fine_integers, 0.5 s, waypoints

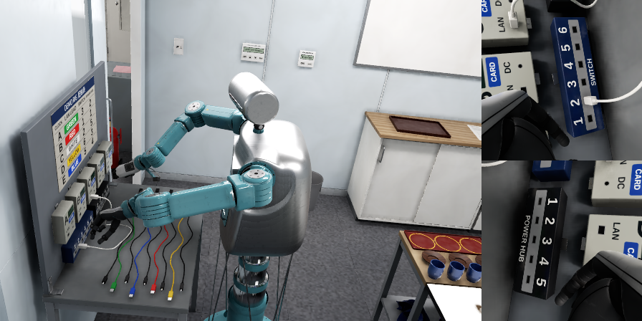R 604 -275 138, 38 -63 -68, 86 52 0, 15, tips 16 26 124, 15 68 125, 7 44 74. L 577 156 138, 39 65 -65, -86 51 -1, 11, tips 15 -29 124, 16 -65 125, 6 -44 75. Base. Camera 155 1372 1138, -4 -89 -46, -99 -1 10
60377,-27542,13815,11663,20717,-5112,1483,1553,2585,12446,1526,6752,12516,654,4384,7417,57712,15639,13797,-11641,20270,5265,1051,1533,-2880,12396,1561,-6497,12493,644,-4366,7455,0,0,0

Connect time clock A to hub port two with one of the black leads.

54023,-37278,5262,17176,17293,-7669,1517,1590,2537,12380,1510,6763,12509,650,4394,7438,53640,20783,5181,-16576,17715,7422,1075,1547,-2864,12399,1535,-6450,12473,633,-4325,7393,14,-2,-1
